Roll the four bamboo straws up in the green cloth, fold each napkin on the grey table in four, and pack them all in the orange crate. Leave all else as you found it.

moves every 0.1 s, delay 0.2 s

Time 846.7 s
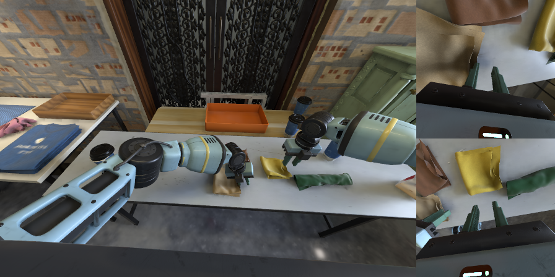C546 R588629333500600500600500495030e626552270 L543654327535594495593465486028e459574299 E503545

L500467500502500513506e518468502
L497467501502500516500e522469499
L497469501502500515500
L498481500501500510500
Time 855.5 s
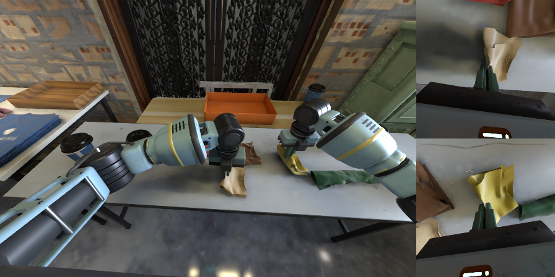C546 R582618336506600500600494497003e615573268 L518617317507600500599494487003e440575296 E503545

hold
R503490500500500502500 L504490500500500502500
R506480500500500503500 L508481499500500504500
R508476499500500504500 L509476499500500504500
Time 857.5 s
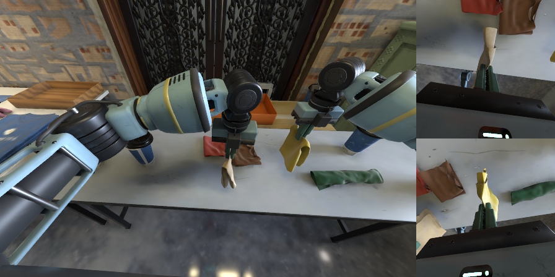C546 R581590334500600500600499497003e619555270 L518590316501600500599499487003e443550301 E503545

hold
hold
hold
hold
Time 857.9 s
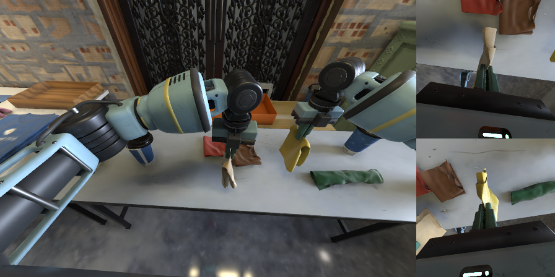C546 R581590334500600500600499497003e619555270 L518590316501600500599499487003e443550301 E503545

hold
hold
hold
hold
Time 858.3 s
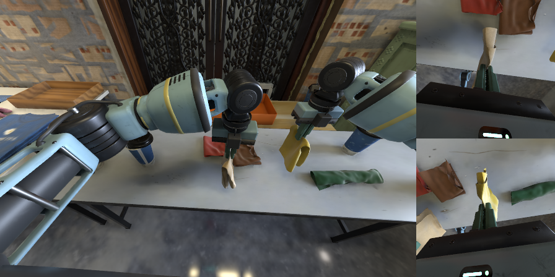C546 R581590334500600500600499497003e619555270 L518590316501600500599499487003e443550301 E503545

hold
R493499499500493501500e500495501 L493499501500492500500
R486497498500486501500e499490502 L486497503500485500500
R483496497500483500500e497491504 L483497504500482500500
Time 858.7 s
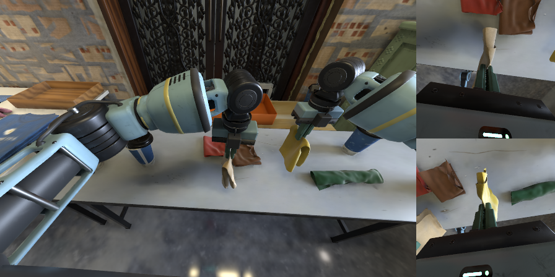C546 R581590334500600500600500498003e619555270 L518590316501600500599500488003e443550301 E503545

R483497496500483500500e495497504 L483497503499482500500e484493501
R484498496500483500500e495499505 L483498503499482500500e483487500
R483496497501483500500e495494505 L484496504500482500500e484490500
R483497497500483500500e496490504 L483498503500482501500e486497500
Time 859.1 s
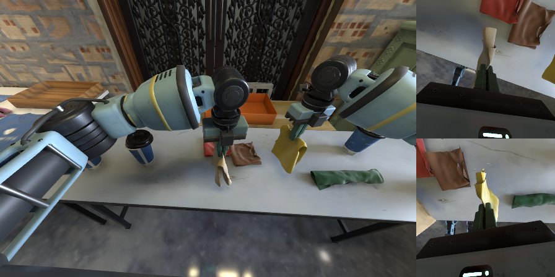C546 R575589333500600499598500520003e618552272 L512589318500600500599500511003e437549301 E503545

R483497497500483500500e495492505 L483497503500482500500e485499499
R484497497500483500500 L484497503500482500500
R483497497500483500500 L484497503500482500500
R484497497500483501500 L484498503500483500500
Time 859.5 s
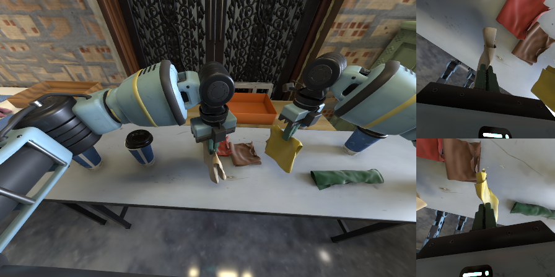C546 R566588332500600500588500547003e616549274 L503587319500600500591500541003e430546301 E503545

R484497496500483501500 L484498503500483500500
R484497496500483500500 L484497503500482500500
R483497497500483500500 L484497503500482500500
R483497497500483500500 L483497504500482500500
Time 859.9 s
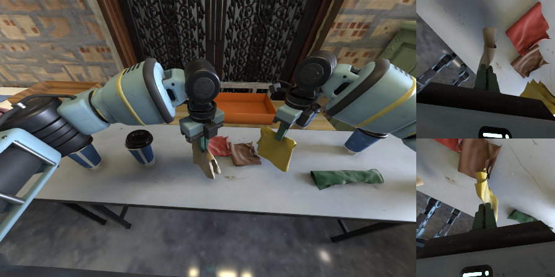C546 R559586330500600500573500568003e613549276 L497586321500600500577500563003e424547300 E503545

R483497497500483500500e493490505 L483497504500482500500
R483497497500483500500e494485504 L484497503500482500500
R484497497500483500500e492490505 L484497503500482500500
R484497496500483500500e492496505 L484497503500483500500
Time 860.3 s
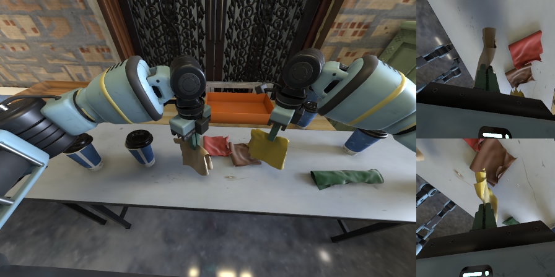C546 R553585329500600500556500583003e609547279 L490585322500600500560500580003e418547299 E503545

R484497496500483500500 L484497503500483500500e486496496
R483497497500483500500 L484497503500482500500
R483497497500483500500 L484497503500482500500
R484498497500483500500 L483498503499482500500e486493495
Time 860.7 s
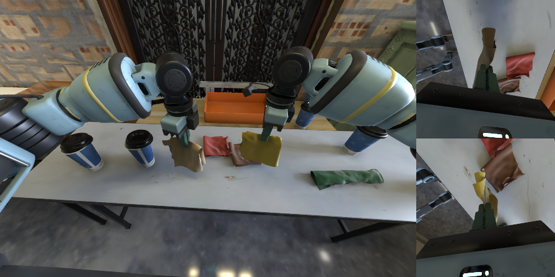C546 R546584327500600500534500594003e606544281 L483584323500600500537500593003e412546297 E503545

R485497497500485501500 L484498503499484500500e485487494
R490498498500491501500 L490498502500490500500e491490496
hold
R500501500500499500500
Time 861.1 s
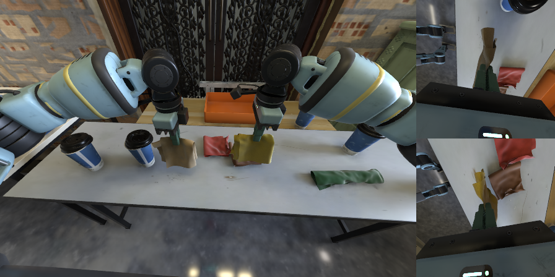C546 R538582326500600500508500600003e601544284 L476582325500600500509500600003e406542295 E503545

hold
hold
B501499500
B506496500
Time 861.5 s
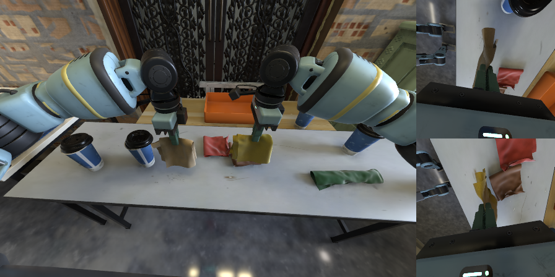C546 R538583326500600500506500600003e601544284 L475583325500600500508500600003e405542295 E503545

B515492500
B524486500
B533481500
B541476500
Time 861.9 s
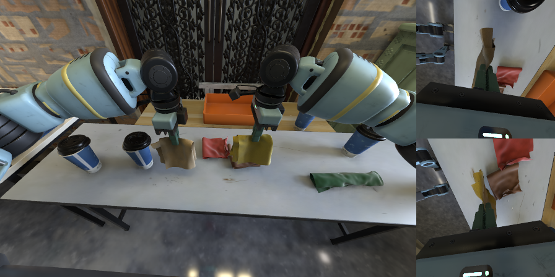C546 R538583326500600500506500600003e600544283 L476582325500600500508500600003e405542294 E503545

B547473500
B551470500
B555468499
B558466499
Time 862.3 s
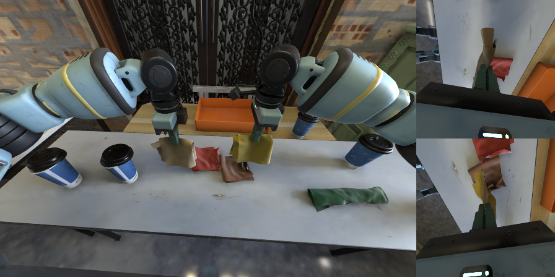C546 R538583326500600500506500600003e599544281 L475583325500600500508500600003e404542292 E503545

B558466500
B557467500
B555468500
B551470500
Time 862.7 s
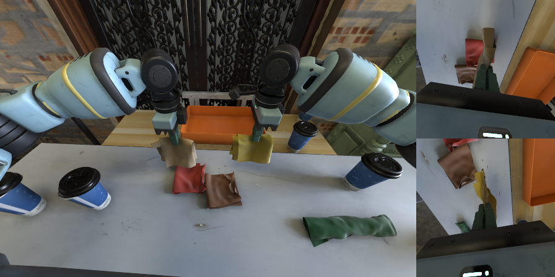C546 R538583326500600500506500600003e598544281 L475583325500600500508500600003e403542292 E503545

B545473500
B539477500
B531482500
L499499499 B523487500
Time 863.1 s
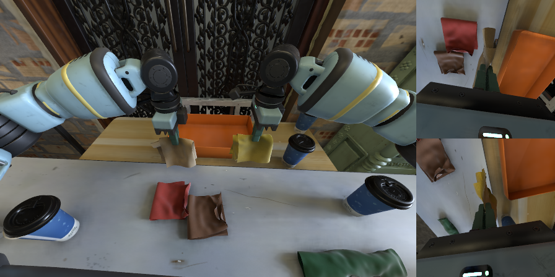C546 R538583326500600499506501600003e600544283 L475583325500600500508500600003e405542294 E503545

B514492500
hold
hold
B500500500
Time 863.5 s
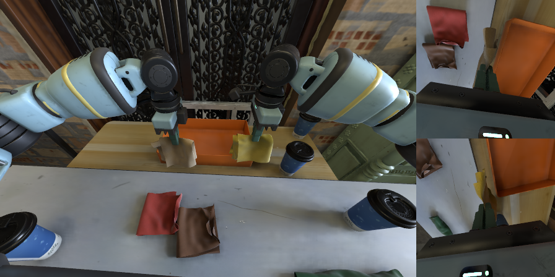C546 R538583326500600499506501600003e600544283 L475583325500600500508500600003e405542294 E503545

hold
hold
hold
hold
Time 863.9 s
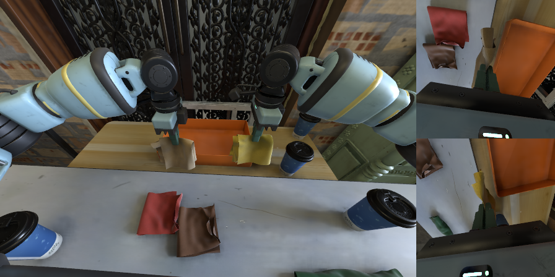C546 R538583326500600500506500600003e601544284 L476583325500600500508500600003e406542295 E503545

hold
hold
hold
hold
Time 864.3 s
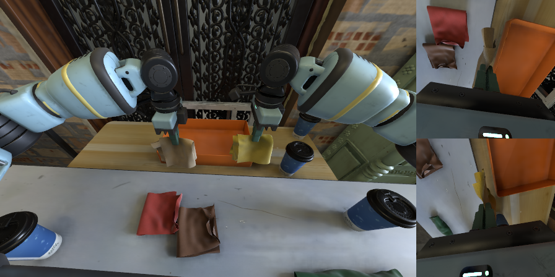C546 R538583326500600500506500600003e601544284 L476583325500600500508500600003e406542295 E503545

hold
hold
hold
hold
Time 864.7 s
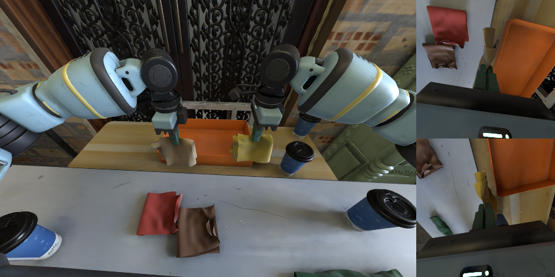C546 R538583326500600500506500600003e601544284 L476583325500600500508500600003e406542295 E503545

hold
hold
hold
hold
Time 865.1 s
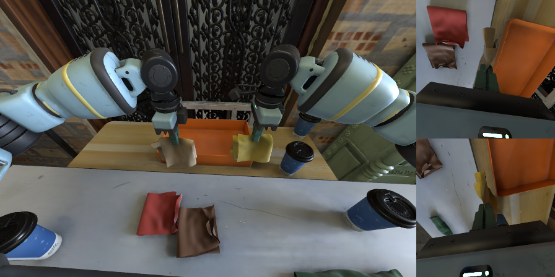C546 R538583326500600500506500600003e601544284 L476583325500600500508500600003e406542295 E503545

hold
hold
hold
hold
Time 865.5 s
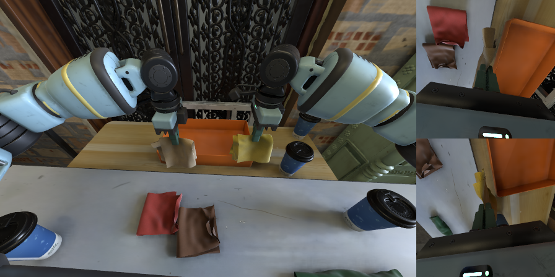C546 R538583326500600500506500600003e601544284 L476583325500600500508500600003e406542295 E503545

hold
hold
hold
hold
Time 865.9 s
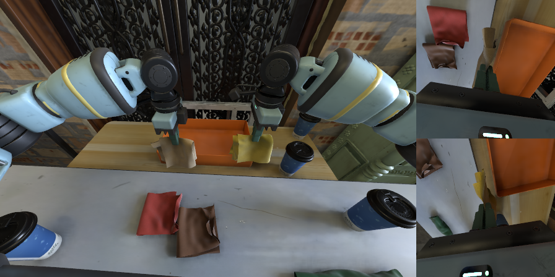C546 R538583326500600500506500600003e601544284 L476583325500600500508500600003e406542295 E503545

hold
hold
hold
hold
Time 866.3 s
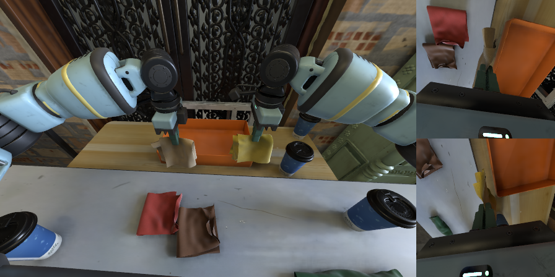C546 R538583326500600500506500600003e601544284 L476583325500600500508500600003e406542295 E503545

R496498514504500500500 L496498518504500500500
R493497529509499499500 L493496535509499500500
R491496535511499499500 L492496542511499499500
R491496535511500499500 L492496543511499499500
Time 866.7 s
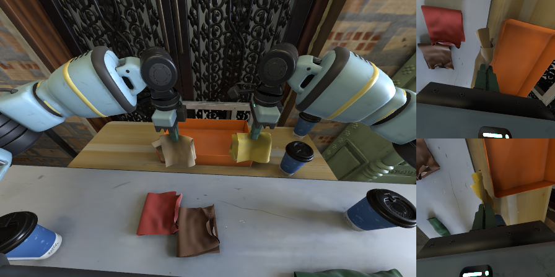C546 R537582330500600504506496600003e600544285 L474582330500600504508496600003e406542295 E503545

R491495535511500500500 L491495542511499499500
R491495535512499500500 L491495542511499500500e502495500
R491495535512499499500 L492495542511499500500e504496501
R492496535512500499500 L493495542511499499500e506498502
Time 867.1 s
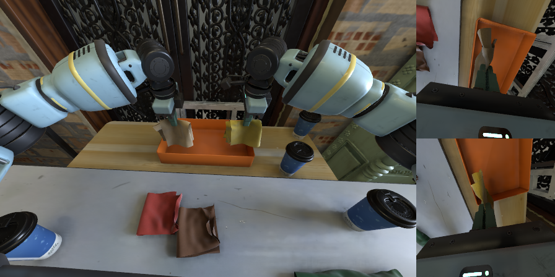C546 R533581345501598519505481598003e593542287 L471580348501598520506480598003e407541295 E503545

R496501535512500499500 L496500540512499499500e507502503
R500505536512500500500 L500504538513500499500e507504503
R502508537513500500500 L502508536513500499500e507507503
R502507537513500499500 L503507537513500499500e509507503
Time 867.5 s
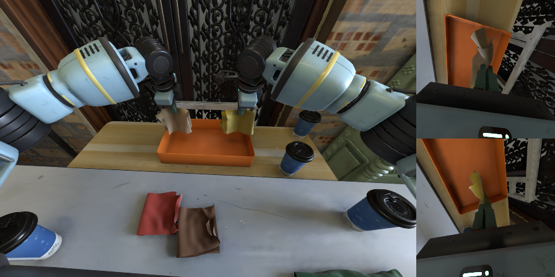C546 R531580361502593536504464593003e586541290 L469579366502594535505465593003e410540296 E503545

R502508536513500499500 L502508537513500500500e512508504
R502509536513500500500 L502509536513500500500e512509504
R502514535511500500500 L503514534511500499500e512511503
R502521533509500500500 L503520533508501499500
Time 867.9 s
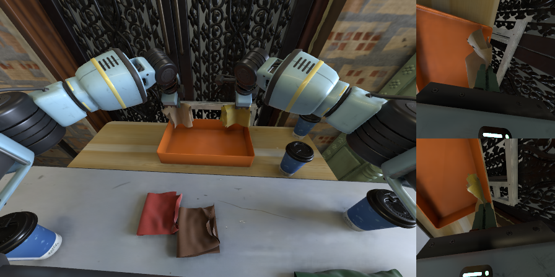C546 R531583376503585552504448585003e582544291 L469583382502585552504448585003e414543298 E503545

R502523533508500499500 L502523533508501499500
R502524531507500499500 L502523531507500500500
R501521521 L502521521505500500500
R500519510 L502518510
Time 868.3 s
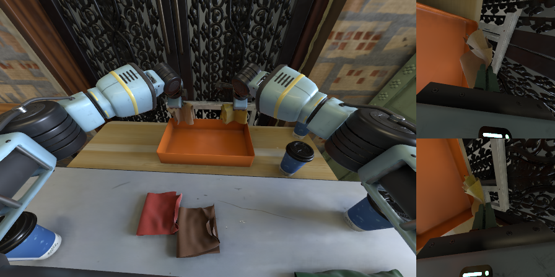C546 R532591391503578562503438578003e575549292 L470591396503578562504438578003e421549299 E503545

R500517505501500501500 L501517505
R500516504 L501516504
R500510503 L501510503
R500504501 L501504501
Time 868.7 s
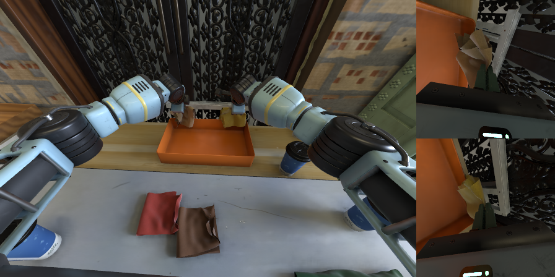C546 R532599396503577564504436576003e568554293 L470599401503577564504436576003e427554300 E503545

hold
hold
hold
hold
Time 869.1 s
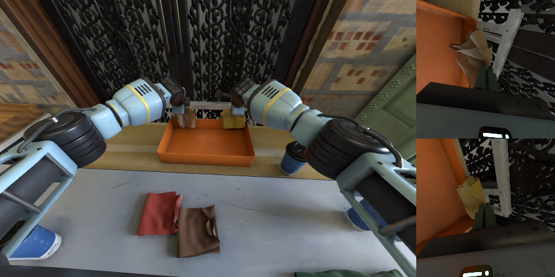C546 R532601396503576564504435576003e567555293 L471601401503576564504436576003e429555300 E503545

hold
hold
hold
hold
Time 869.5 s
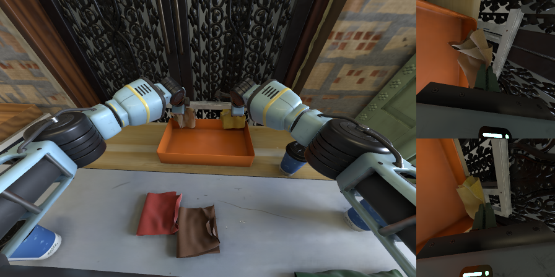C546 R532601396503576564504436576003e567555292 L471601401503576564504436576003e429555300 E503545

R500500495499500500500 L499500495499500500500
R500501491498500500500e509496501 L499501491497500500500
R499502489497500500500 L500502489497500500500
R499502489497500500500 L500502489497500500500
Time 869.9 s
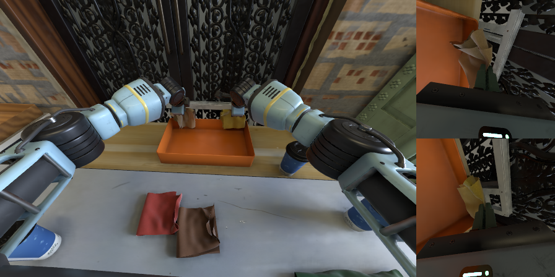C546 R532601395503577564504436577003e568555292 L470601400503577563504436577003e428555300 E503545

R499502489497500500500 L499503489497500500500e492496500
R499502491497500500500 L500502490497500500500
R500501494 L500501494
L500500498499500500500
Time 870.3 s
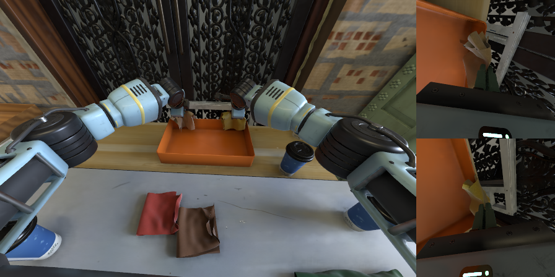C546 R532602390503580560504440580003e572554292 L470602395503580560504440580003e424555299 E503545

L500500500
hold
hold
hold
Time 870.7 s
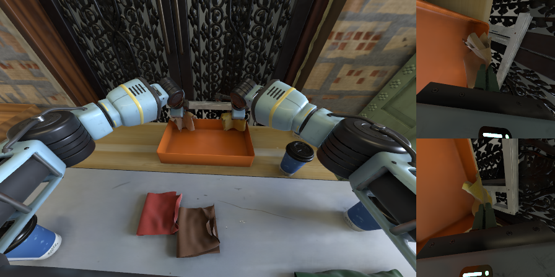C546 R532603389503581559504441580003e573554292 L470602394503581559504441581003e423554299 E503545

hold
hold
hold
hold
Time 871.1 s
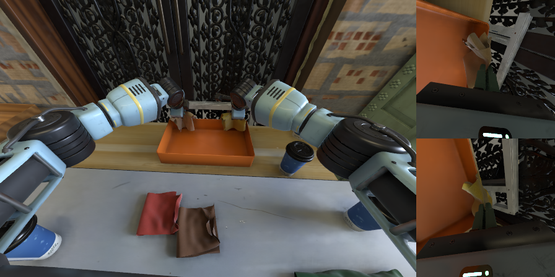C546 R532603389503581559504441580003e573554292 L470602394503581559504441581003e423554299 E503545

hold
hold
R499503495499500500500 L500503495499500500500
R499507490498500500500 L500507490498500500500
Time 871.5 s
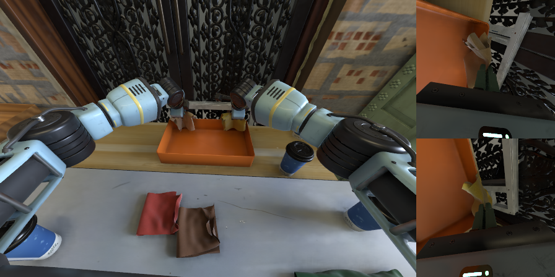C546 R532603389503581559504441580003e573554292 L470602394503581559504441581003e423554299 E503545

R500509489497500500500 L500509488497500500500
R500509489497500500500 L500509488497500500500
R499512486495500500500 L499512486495500500500
R499517483493500500500 L499516483493500500500
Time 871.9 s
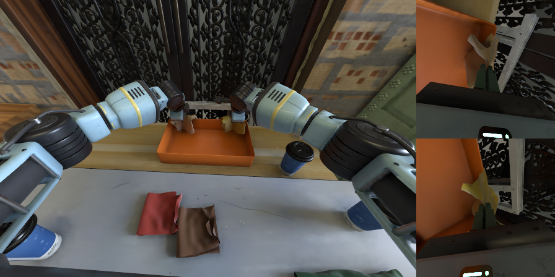C546 R532605385503582557504443582003e575555292 L470605391503583556504444582003e421555299 E503545

R499518482492500501500 L500518481492500501500
R499518482492500501500 L499519481492500501500
R499519481490499501500 L499520481490500500500
R499521480489499500500 L498520481489500500500
